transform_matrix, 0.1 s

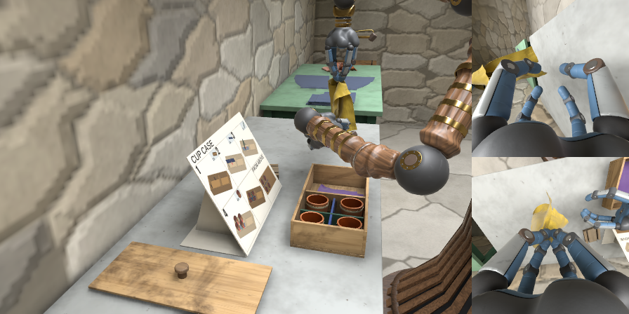R 490 -219 332, -1 0 -100, 81 59 -1, 1, tips 0 -11 180, 9 1 181, -1 9 181, -12 2 179. L 490 -65 136, -22 -86 -46, -60 50 -63, 57, tips 0 38 179, 39 0 179, 0 -39 179, -39 0 179. Base. Camera 394 1338 624, 30 -88 -38, -95 -31 -3
right matrix: -0.587 0.810 -0.009 0.490 0.810 0.587 -0.001 -0.219 0.005 -0.008 -1.000 0.332; gripper: 0.001; thumb: 0.000 -0.011 0.180; index: 0.009 0.001 0.181; middle: -0.001 0.009 0.181; ring: -0.012 0.002 0.179
left matrix: -0.769 -0.600 -0.221 0.490 -0.140 0.495 -0.857 -0.065 0.624 -0.628 -0.465 0.136; gripper: 0.057; thumb: 0.000 0.038 0.179; index: 0.039 0.000 0.179; middle: 0.000 -0.039 0.179; ring: -0.039 0.000 0.179
base: 0.000 0.000 0.000

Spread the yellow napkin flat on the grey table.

right matrix: -0.333 0.943 -0.002 0.490 0.943 0.333 0.002 -0.219 0.003 -0.001 -1.000 0.333; gripper: 0.000; thumb: 0.000 0.016 0.161; index: -0.032 0.000 0.150; middle: 0.000 -0.031 0.149; ring: 0.026 0.000 0.151
left matrix: -0.742 -0.668 -0.062 0.489 -0.279 0.392 -0.877 -0.074 0.610 -0.633 -0.477 0.143; gripper: 0.058
